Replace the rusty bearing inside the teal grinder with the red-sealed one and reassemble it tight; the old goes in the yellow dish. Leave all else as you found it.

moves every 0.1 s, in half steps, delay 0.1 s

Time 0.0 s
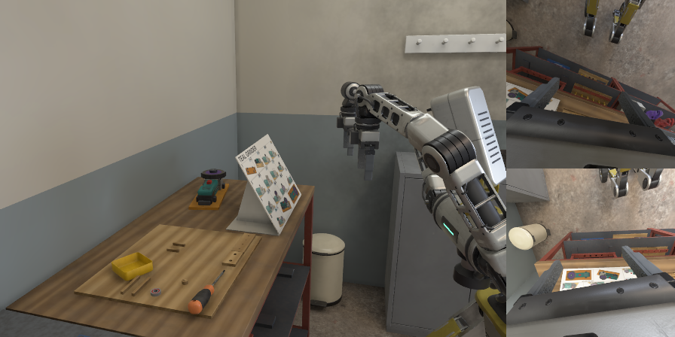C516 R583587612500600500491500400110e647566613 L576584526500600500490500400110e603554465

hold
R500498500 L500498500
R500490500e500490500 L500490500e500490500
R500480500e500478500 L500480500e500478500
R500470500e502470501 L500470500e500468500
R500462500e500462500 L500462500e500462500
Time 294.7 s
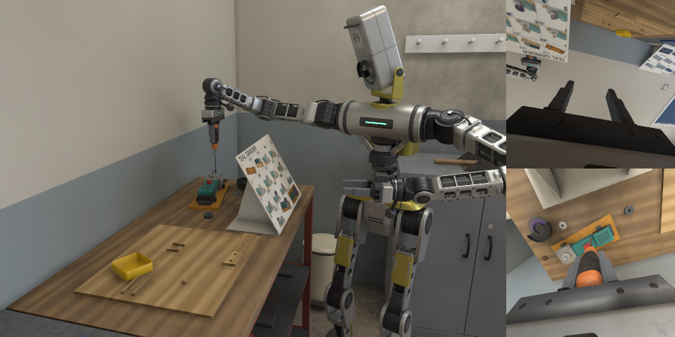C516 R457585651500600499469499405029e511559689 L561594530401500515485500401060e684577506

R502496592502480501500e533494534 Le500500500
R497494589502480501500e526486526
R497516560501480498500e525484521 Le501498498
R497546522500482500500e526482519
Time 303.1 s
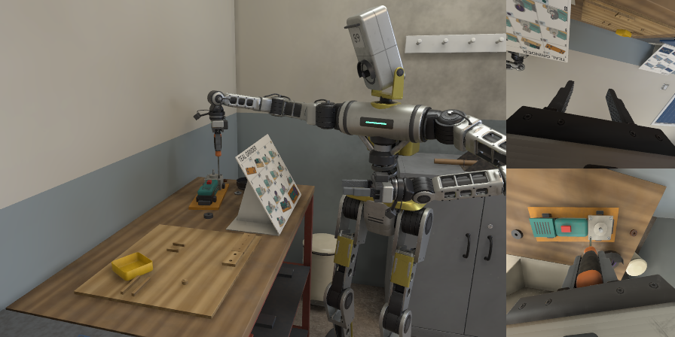C516 R458599674500600500506500600029e523556701 L562594530401500515485501401060e684577506

R498508499498620499500
R497508498500620500500
R498508499500618500500
R498508499499618502500e505500503
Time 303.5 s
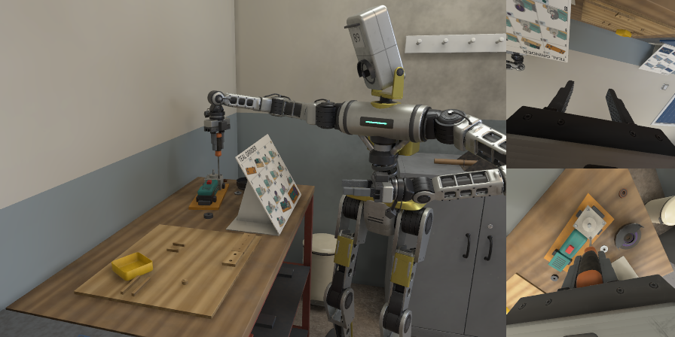C516 R458599674500600500580500559029e523556701 L562594530401500515485501401060e684577506

R498508499499620502500e503502502
R497508501497620501500e502502501
R497508501498612499500e502502501
R498508499500572500500e500504500
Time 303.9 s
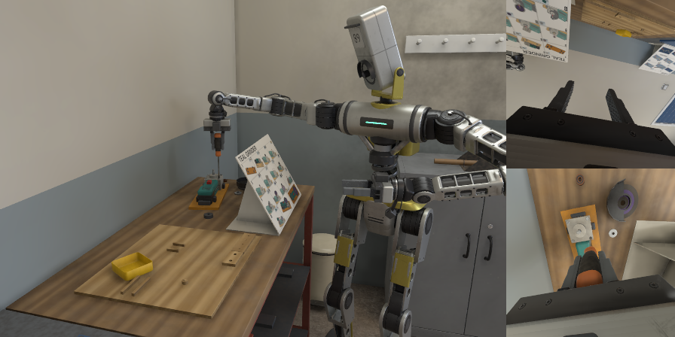C516 R458599674500600500597500477029e523556701 L562594530401500515485500401060e684577506

R498508499
hold
hold
R497498501
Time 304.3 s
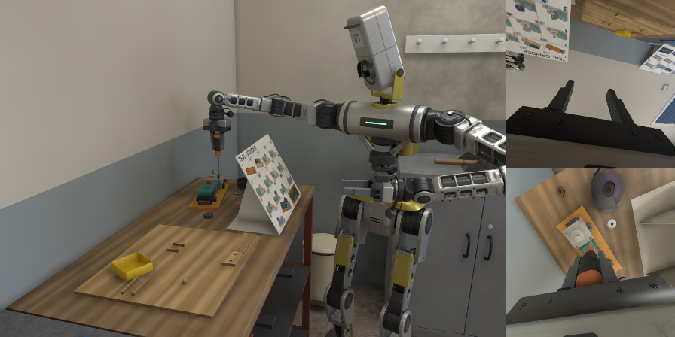C516 R458599674500600501591501458029e523557701 L562594530401500515485500401060e684577506

R497490501500494500500
R500488500499454502500
R501492498499408502500
R500498500500386500500
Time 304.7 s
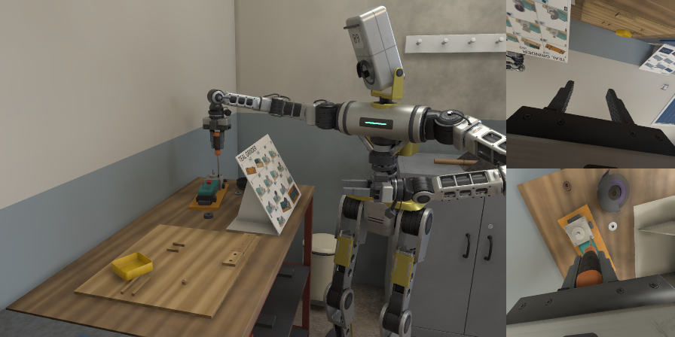C516 R457597674499600500600501491029e523556701 L561594530401500515485500401060e684577506

R500500500500384500500e502500501
R500500500500384500500
R500498500500382500500e502504501
R500498500500382500500
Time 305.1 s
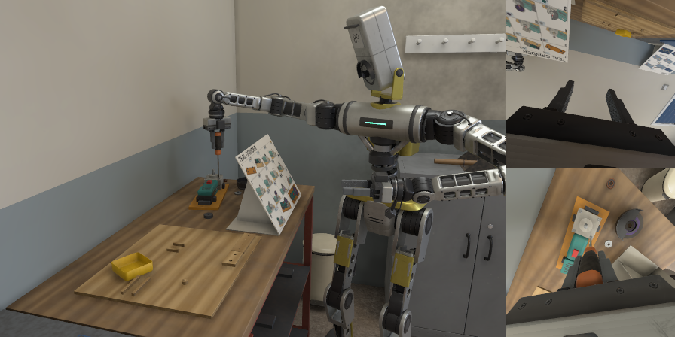C516 R457597674500600500578500562029e523556701 L561594530401500515485500401060e684577506

R500500500500384500500
R500502500500384500500e502502501
R500500500499382502500
R500498500499382502500
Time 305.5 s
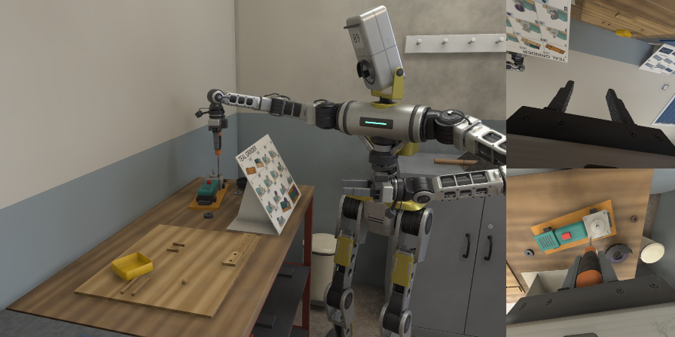C516 R457597674500600499492501600029e523556701 L561594530401500515485500401060e684577506

R500500500502382501500e500500500
R500500500502382501500
R500500500500382500500
R500498500500384500500e496504499
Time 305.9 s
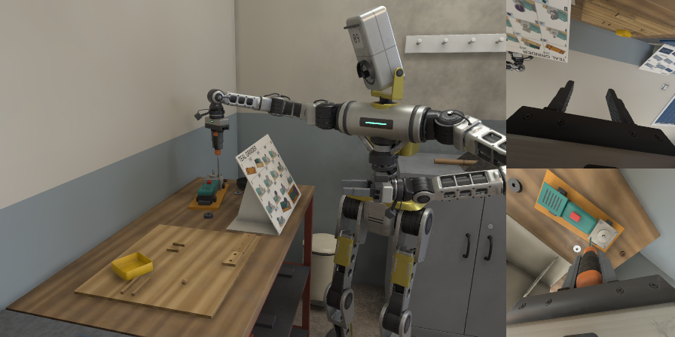C516 R457597674500600500425500566029e523556701 L561594530401500515485501401060e684577506

R500498500500384500500
R501500498500382500500
R500502500500382500500
R500500500500382500500e498504499
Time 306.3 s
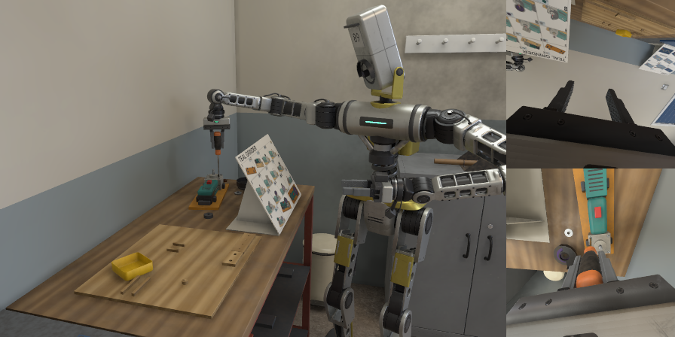C516 R457597674500600499403500474029e523556701 L561594530401500515485501401060e684577506

R500500500500382500500
R500498500502382501500
R500500500502392501500
R500508500500432500500
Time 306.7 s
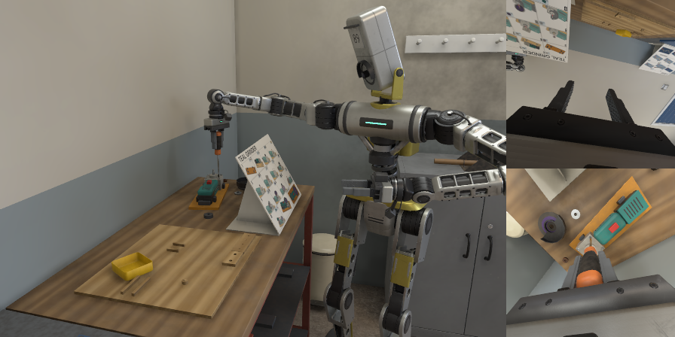C516 R457597674500600500456500410029e523556701 L561594530401500515485500401060e684577506

R500516500500482500500
R500514500500544500500e499508502
R500508500500592500500e500508500
R500506500498614499500e500502500
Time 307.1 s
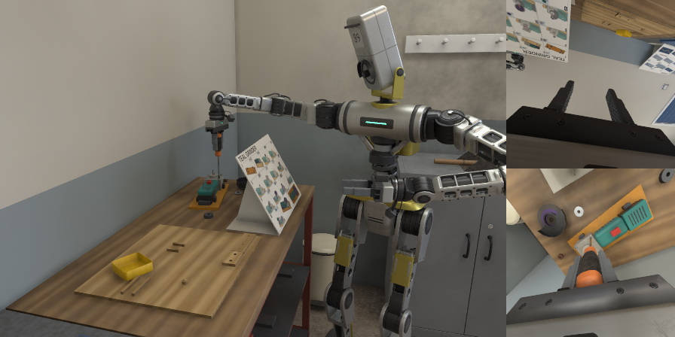C516 R457599674500600501437500422029e523556701 L562594530401500515485500401060e684577506

R500506500498620499500
R500506500498620499500
R498506499498620499500e500502500
R499506497498620499500
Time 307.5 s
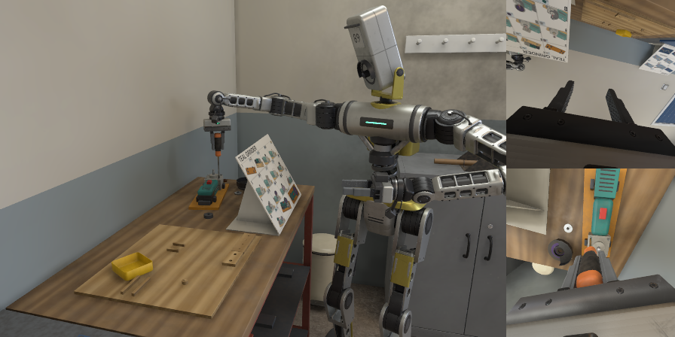C516 R457599674500600500400500499029e523556701 L561594530401500515485500401060e684577506

R499508497498618499500
R499508497497618501500e501504503
R498508499497620501500e502506501
R498508499498620499500e502502501
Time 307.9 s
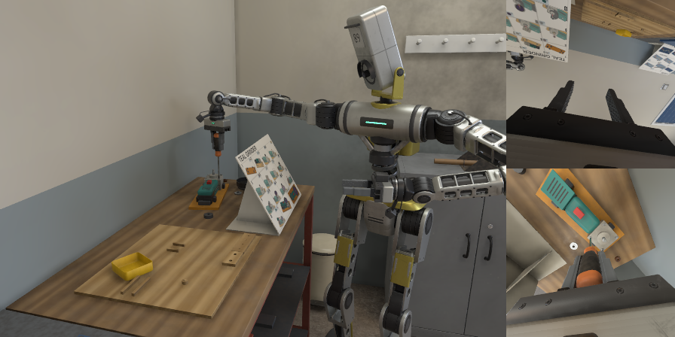C516 R458599674500600500435500576029e523556701 L562594530401500515485500401060e684577506

R498508499498620499500e502502501
R499508497499618502500e505500503
R499508497499618502500e505498503
R498508499497620501500e503500502
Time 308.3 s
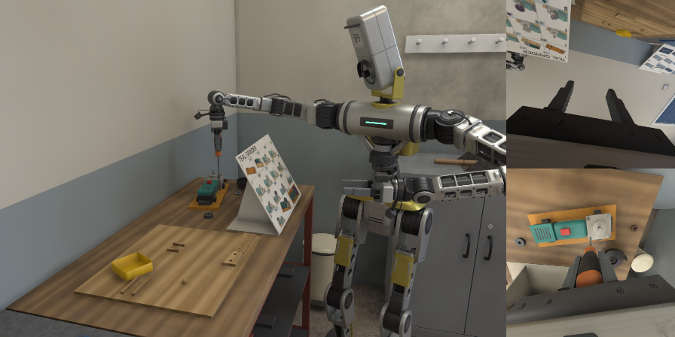C516 R458599674499600500516500599029e524556701 L562594530401500515485500401060e684577506

R498508499497620501500e497502501
R497508498498620499500e498504499
R497508498498620499500
R498508499499620502500
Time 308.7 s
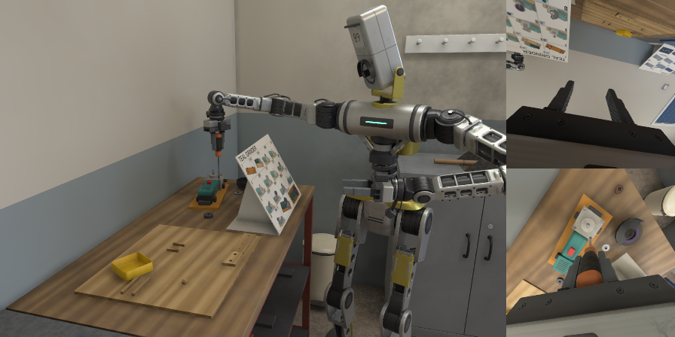C516 R458599674500600500581500559029e523556701 L562594530401500515485500401060e684577506

R498508499499618502500
R497508501497618501500e503502502
R497508501497612501500e502504501
R498508499500572500500e502502501
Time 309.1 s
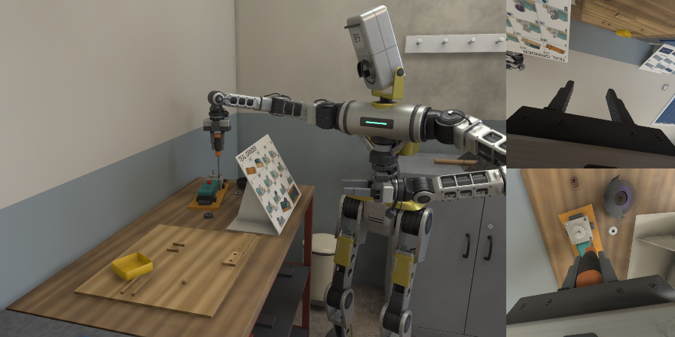C516 R458599674500600500597500477029e524556701 L562594530401500515485501401060e684577506

Re502502501
hold
hold
R498498499
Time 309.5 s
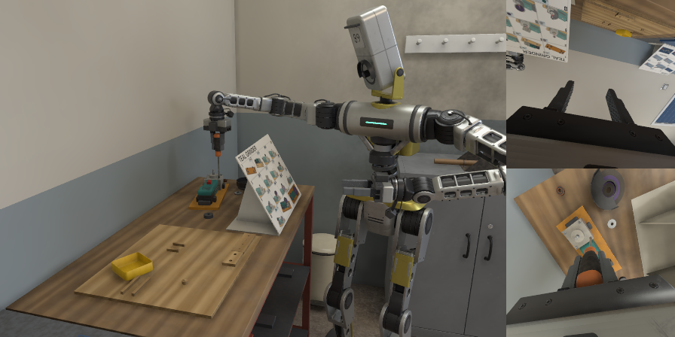C516 R458599674500600500591501458029e523556701 L562594530401500515485500401060e684577506

R498488499500494500500
R498488499499454502500
R500494500499408502500
R502498501500386500500e502500501
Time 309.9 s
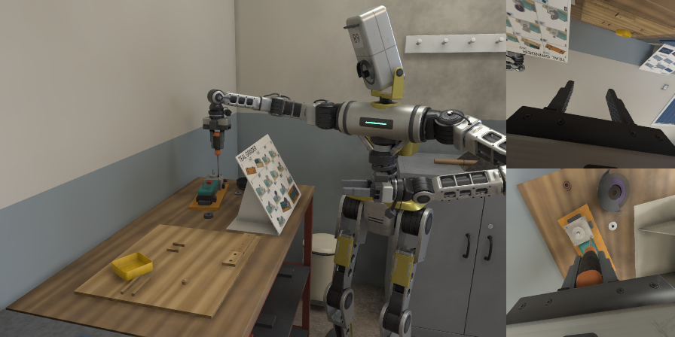C516 R457597674499600500600501491029e523556701 L561594530401500515485500401060e684577506

R500498500500384500500
R500500500500384500500
R500500500500382500500e500500500
R500500500502382501500
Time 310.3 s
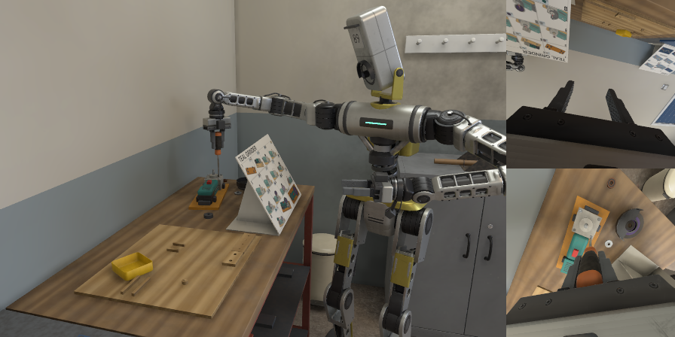C516 R457597674500600499571501570029e523556701 L561594530401500515485500401060e684577506

R500500500502384501500e496504499
R500500500500384500500
R500500500500382500500
R500500500500382500500
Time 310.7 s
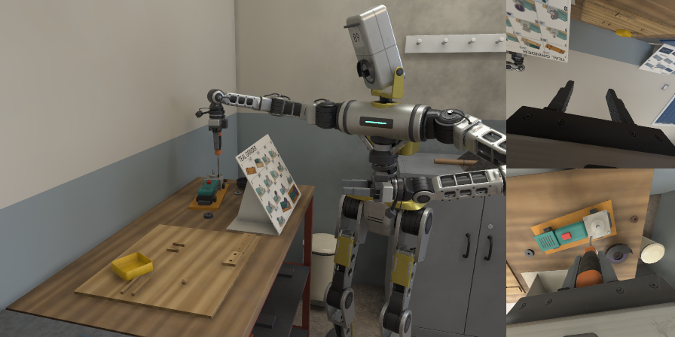C516 R457598674500600500492500600029e523556701 L561594530401500515485501401060e684577506

R500498500500382500500e498504499
R500498500500382500500
R500500500500382500500
R500500500500384500500
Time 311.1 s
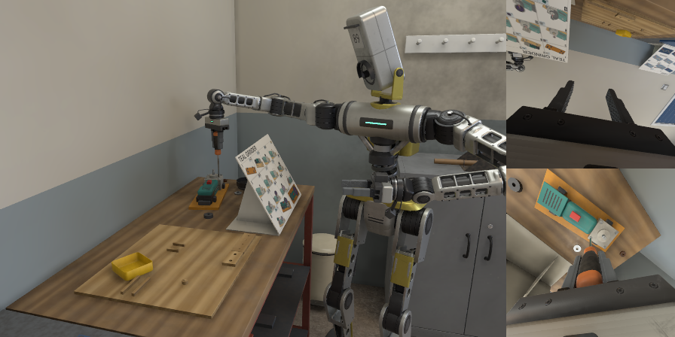C516 R457597674500600500418500557029e523556701 L561594530401500515485500401060e684577506

R500500500500384500500e502502501
R500500500500382500500
R500500500500382500500
R500498500500382500500e502502501
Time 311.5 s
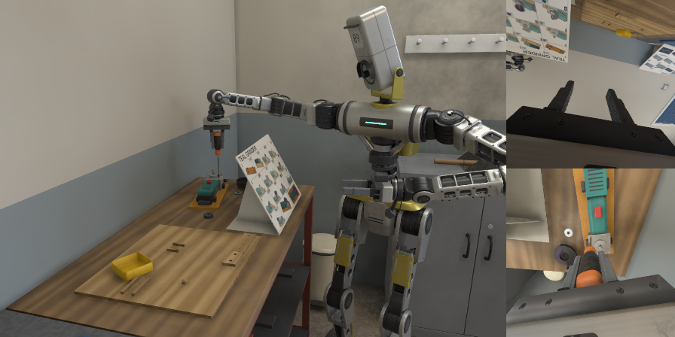C516 R457597674500600500403500474029e523555701 L561594530401500515485500401060e684577506

R502498501500382500500
R500500500500382500500
R500502500500392500500e502502501
R500510500500432500500
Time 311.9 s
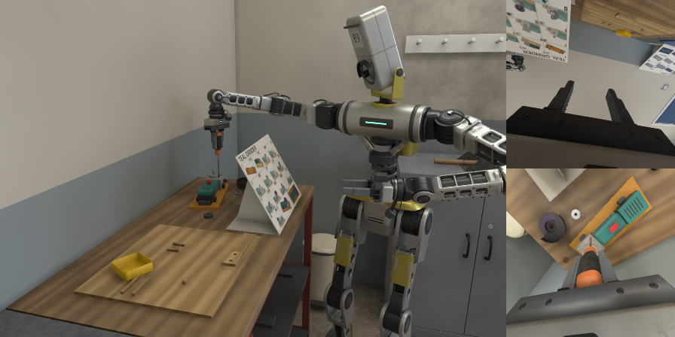C516 R457597674500600500456500410029e523556701 L561594530401500515485501401060e684577506

R500516500500482500500
R500512500500544500500
R501508498500592500500
R498506499500614500500e502502501
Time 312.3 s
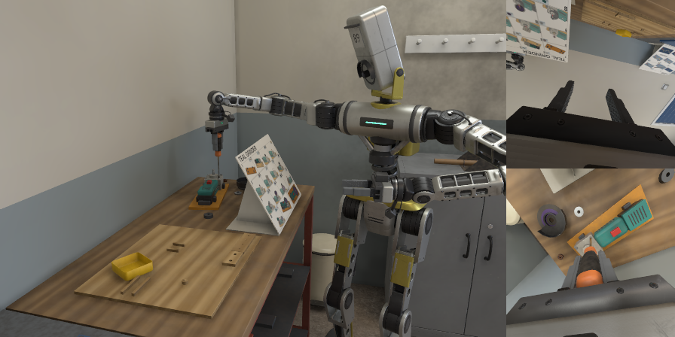C516 R457599674500600500437500423029e524555701 L561594530401500515485500401060e684577506

R498506499498618499500
R498506499498620499500e502506501
R500506500498620499500
R501506498498618499500
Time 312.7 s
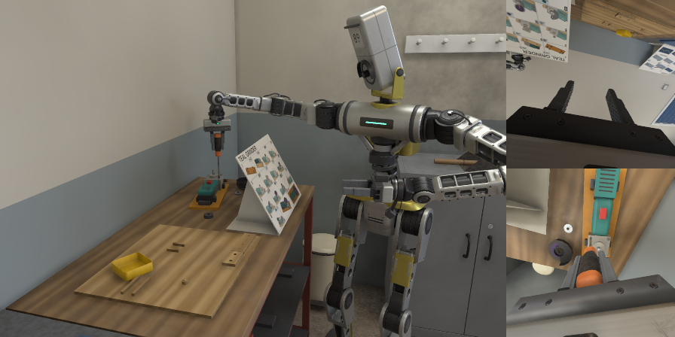C516 R457599674500600500401500488029e523556701 L561594530401500515485500401060e684577506

R499506497498618499500e502502501
R499506497498620499500
R499506497498620499500
R499506497497620501500e505500503
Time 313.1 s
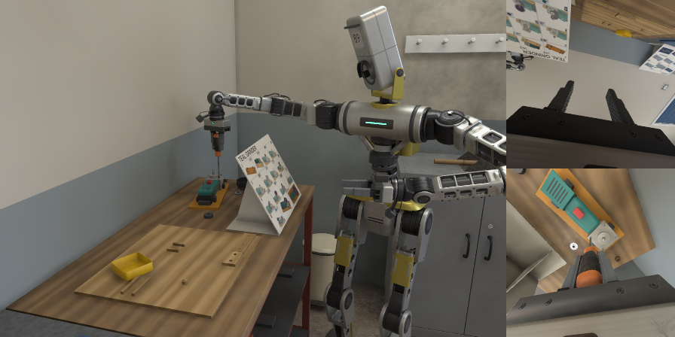C516 R457599674500600500435500576029e523556701 L561594530401500515485500401060e684577506

R498506499497618501500
R498506499497618501500e499504502
R498506499498620499500
R499506497500620500500
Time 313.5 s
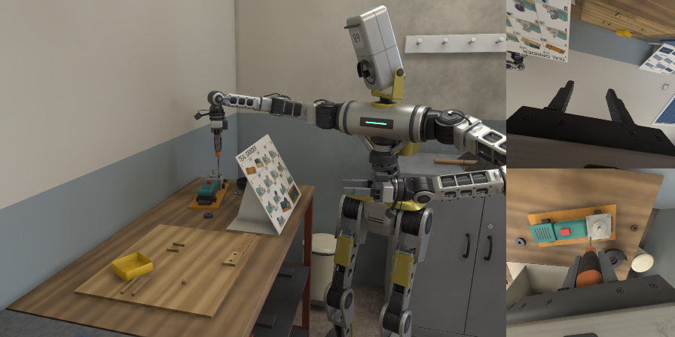C516 R457599674500600500517500599029e523556701 L561594530401500515485500401060e684577506

R499506497499618502500e503500502
R498508499499618502500
R498508499497620501500e497504501
R498508499497620501500e502502501
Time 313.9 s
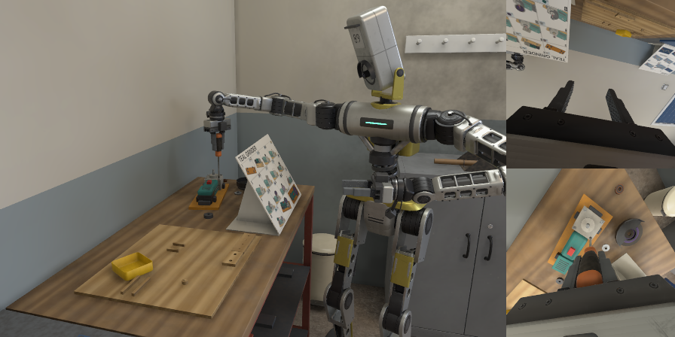C516 R458599674500600500580500560029e524556701 L562594530401500515485500401060e684577506

R498508499500618500500e500502500
R498508499500618500500e500502500
R497508501498612499500e500502500
R497508501497572501500
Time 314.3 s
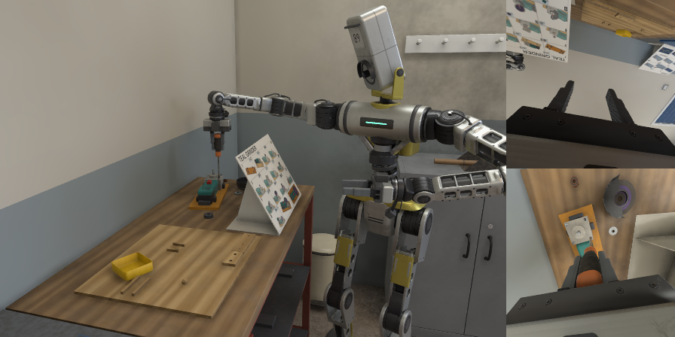C516 R458599674500600500595500468029e523556701 L562594530401500515485500401060e684577506

hold
R498508499500506500500
hold
hold
